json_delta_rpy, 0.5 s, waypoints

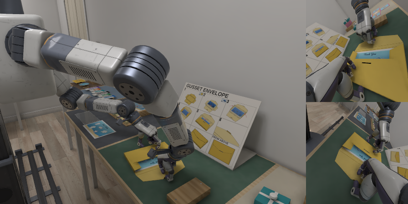R 413 -370 -2, -2 -7 -100, 22 97 -7, 9, tips 17 29 106, 18 64 107, 6 43 74, -10 40 66, -21 39 60. L 468 -184 13, 5 -9 -99, -52 85 -10, 37, tips 15 -11 113, 15 -83 114, 6 -44 74, -10 -40 66, -21 -39 60. Base. Camera -2 -882 547, 54 77 -34, 81 -58 -2

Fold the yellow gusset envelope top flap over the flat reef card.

{"right": {"position": {"x": 0.9, "y": 6.7, "z": -2.6}, "rotation": {"roll": 1.0, "pitch": 0.0, "yaw": 0.9}, "grip": 0.10, "thumb": {"thumb_x": 1.0, "thumb_y": 0.0, "thumb_z": 0.0}, "index": {"index_x": -1.0, "index_y": 3.1, "index_z": 3.0}, "middle": {"middle_x": -0.1, "middle_y": -0.2, "middle_z": 0.4}, "ring": {"ring_x": 0.3, "ring_y": 0.1, "ring_z": -0.2}, "little": {"little_x": 0.5, "little_y": 0.0, "little_z": 0.6}}, "left": {"position": {"x": -0.2, "y": -0.8, "z": -1.4}, "rotation": {"roll": 0.2, "pitch": 0.1, "yaw": -0.1}, "thumb": {"thumb_x": -0.1, "thumb_y": -0.5, "thumb_z": -0.1}, "index": {"index_x": -0.5, "index_y": -0.2, "index_z": 0.6}, "middle": {"middle_x": 0.0, "middle_y": 0.0, "middle_z": -0.1}, "ring": {"ring_x": -0.1, "ring_y": -0.1, "ring_z": -0.2}, "little": {"little_x": 0.1, "little_y": 0.1, "little_z": 1.7}}, "base": {"forward": 0.0, "left": 0.3, "turn_left": 0.0}}
